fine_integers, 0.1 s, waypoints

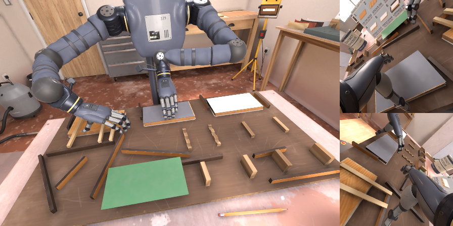R 516 -285 84, 0 0 -100, 7 100 0, 96, tips 14 -33 109, 21 128 108, 5 127 111, -12 117 112, -30 107 99. L 407 -49 53, 1 -1 -100, -100 5 -1, 96, tips 15 28 114, 21 -121 115, 4 -121 116, -12 -122 112, -28 -117 93. Base. Camera 974 -116 482, -77 12 -63, 21 98 -6
51614,-28481,8446,1035,31396,-49,9600,1419,-3345,10932,2147,12841,10782,456,12682,11085,-1197,11659,11167,-3025,10737,9927,40742,-4873,5279,-21624,22766,-184,9600,1537,2780,11380,2105,-12077,11461,409,-12143,11572,-1227,-12232,11176,-2807,-11683,9252,0,0,0

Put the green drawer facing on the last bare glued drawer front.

51617,-28487,8449,1023,31413,-92,9600,1487,-3649,10619,2116,12986,10665,368,13051,10842,-1252,12974,10498,-3049,12432,8435,40705,-4913,5254,-21630,22749,-220,9600,1542,2812,11395,2096,-12029,11468,413,-12120,11578,-1217,-12190,11197,-2870,-11859,9069,2,-1,3
